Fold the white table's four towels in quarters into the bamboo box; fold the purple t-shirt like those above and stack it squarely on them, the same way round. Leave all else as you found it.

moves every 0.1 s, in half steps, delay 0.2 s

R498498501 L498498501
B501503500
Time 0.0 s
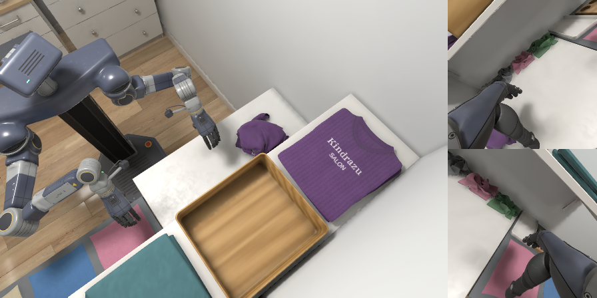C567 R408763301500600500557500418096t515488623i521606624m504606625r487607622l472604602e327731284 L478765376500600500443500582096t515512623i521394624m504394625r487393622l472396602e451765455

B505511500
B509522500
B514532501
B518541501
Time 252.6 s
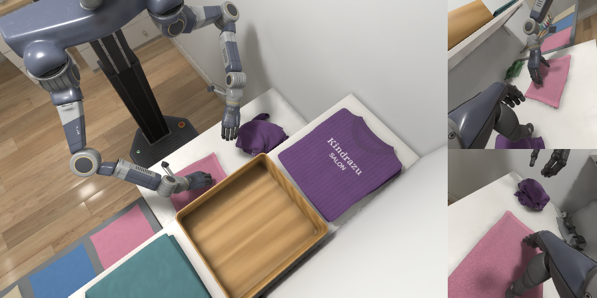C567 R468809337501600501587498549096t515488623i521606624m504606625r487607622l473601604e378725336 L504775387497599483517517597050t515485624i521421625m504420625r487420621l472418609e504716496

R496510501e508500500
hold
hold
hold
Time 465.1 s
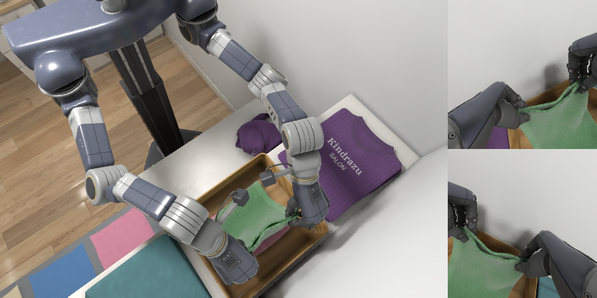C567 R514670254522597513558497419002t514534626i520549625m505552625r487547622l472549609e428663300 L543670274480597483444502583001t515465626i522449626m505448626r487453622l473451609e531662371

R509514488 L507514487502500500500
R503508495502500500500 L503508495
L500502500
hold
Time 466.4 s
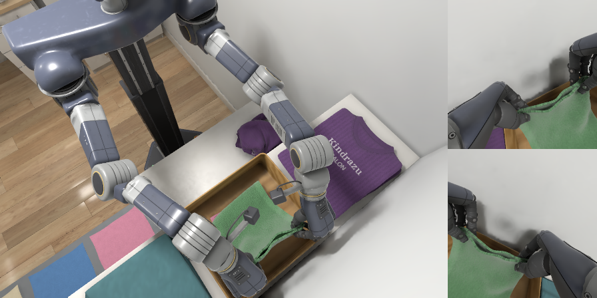C567 R517675249521597515558500419002t514534626i520549625m505552625r487547622l472549609e431661301 L546675269479597485443500582001t515465626i522449626m505448626r487453622l473451609e528661368

R497498503
hold
R497500505 L497502505
R496504507 L497506505
R494514509 L494512509
R491522510 L491520512
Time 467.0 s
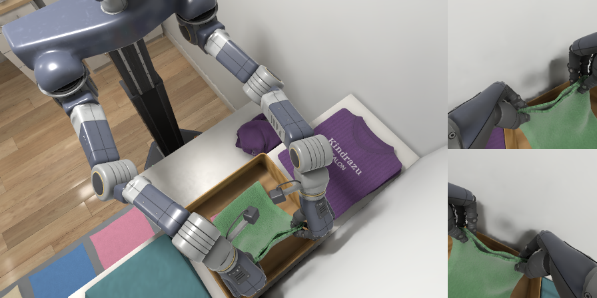C567 R517675250521597515558500419002t514534626i520549625m505552625r487547622l472549609e431661301 L546675269479597485443500582001t515465626i522449626m505448626r487453622l473451609e528661368

R490526514 L489528518500498500500e515528516
R487528519500498500500e481528493 L487528521498498500500
R484526525499498498500 L483526527497498497500
R483522529495496497500 L482522533495498497500
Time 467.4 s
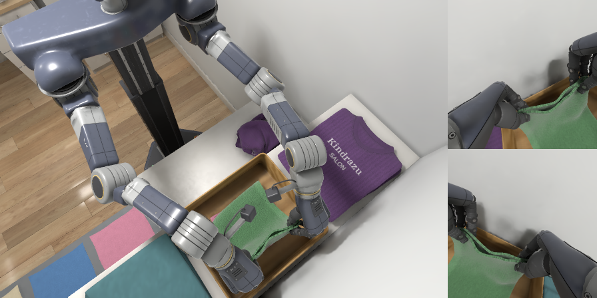C567 R516680251521597515558500419002t514534626i520549625m505552625r487547622l472549609e429666300 L544680271479597485443500582001t515465626i522449626m505448626r487453622l473451609e531666371

R480518532493496494500 L479520536493498496500
R477518534493496494500 L477518536493496494500
R479518534493496496500 L474516537493496494500
R480518532493498496500 L477518536493498496500
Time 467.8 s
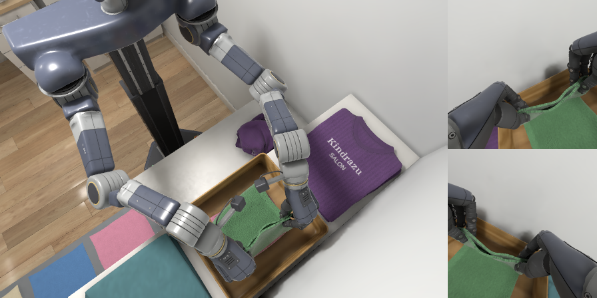C567 R512685257524596511560494420002t514534626i520549625m505552625r487547622l472549609e419679299 L540686278483596480441506581001t515465626i522449626m505448626r487453622l473451609e535679379

R480518530495498497500 L479520534495498497500
R480520530497496497500 L479520534497498497500
R482520531499496498500 L480520532499498498500
R482522531499496498500 L480522532499496498500
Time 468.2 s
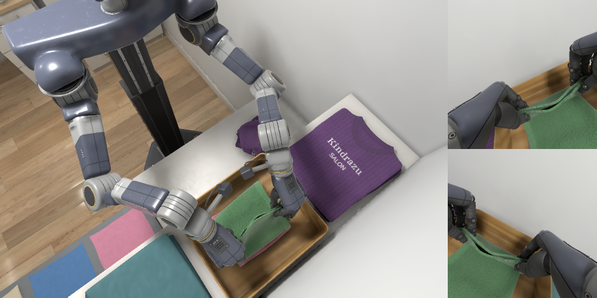C567 R508690264527596507562488422002t514534626i520550625m505552625r487547622l472549609e413688300 L535690285487596475440512579001t515465626i522449626m505448626r487453622l473451609e536689386

R483522529497496497500 L478524532
R481524526497498497500e475528508 L480524530496498499500e500526525
R483526527498498500500 L483524529
R484528525500498500500 L483526529500498498500
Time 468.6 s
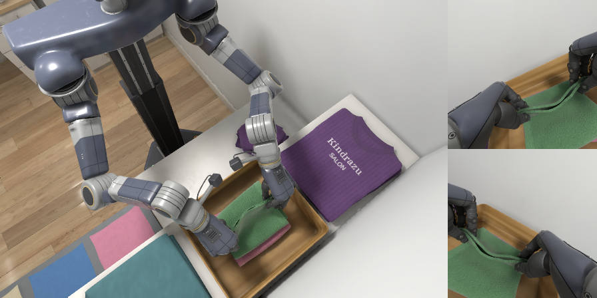C567 R504695270529596505563485424002t514534626i520550625m505552625r487547622l472549609e408695302 L531695292489596473438515577001t515465626i522449626m505448626r487453622l473451609e536695391

R487526521500498500500 L484528525
R489526518500498500500 L487528519500498500500
R492520517 L490520516
R493514511500498500500 L493512511
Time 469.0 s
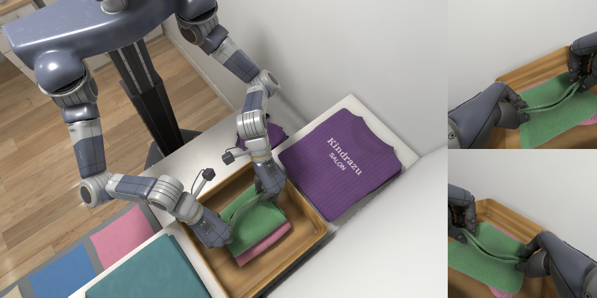C567 R501701274529595505564484425002t514534626i520550625m505552625r487547622l472549609e404701305 L528701297490595472437516576001t515465626i523449626m505447626r487453622l473451609e535701396

R495506505 L496508507
R497502503
hold
hold
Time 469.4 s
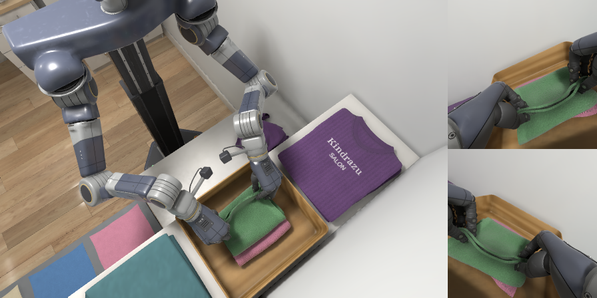C567 R500704276529595506565484426002t514534626i520550625m505552625r487547622l472549609e403703306 L527704299490595472437516576001t515465626i523449626m505447626r487453622l473451609e534703397

hold
hold
R500498502
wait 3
Rt503524492i501492497m500496498r500502500l500502500 L497498503t502478492i498510496m500505497r500498500l499498500
Rt501512496i501501500m499501499r500507500l499506500 Lt501490496i498501498m500499498r500493500l499493500
Rt501503498i501509501m499505500r501507499l500508500 Lt501498498i499495499m499496499r500492500l500491500
Ri500511501m500505500r500508500l501506500 Lt501499499i499494499m500496500r500492500l500493500
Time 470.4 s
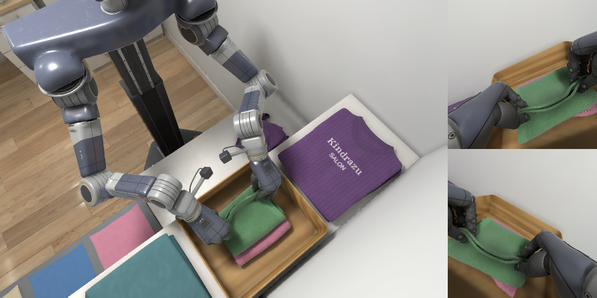C567 R500704276529595506565485426003t515534626i521550625m504553625r487550622l472551609e403703306 L526704299490595472437516576002t514464626i522448626m504446625r487450622l472449609e534703397

Rt501503498i500512500l500505500 Li499496499m500497500l500495500
Ri500509499m500502500l500503500 Lt501499499
Rt500501499i500501498m500500499r500501500
Rt500497500i500499499m500502500r500504500l500504500 Lt500502499i500498500m500497500r500497500l500497500
